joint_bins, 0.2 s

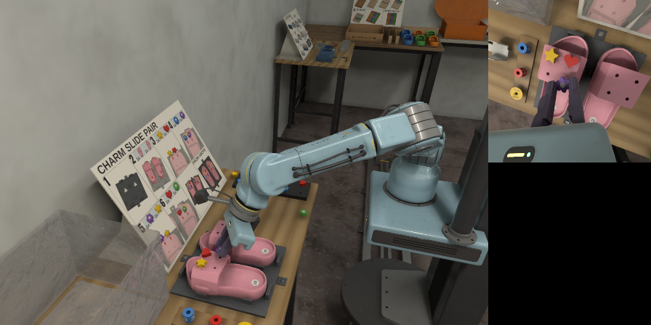R joints -80 58 -55 69 -118 -53 11, 507 565 102, 42 25 -87, 49 -87 -1, 20. Torso joints 404. Base. Camera 272 1150 673, 26 -82 -50, -95 -30 0

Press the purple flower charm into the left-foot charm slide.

130 129 131 128 130 130 124 0 128 128 128 128
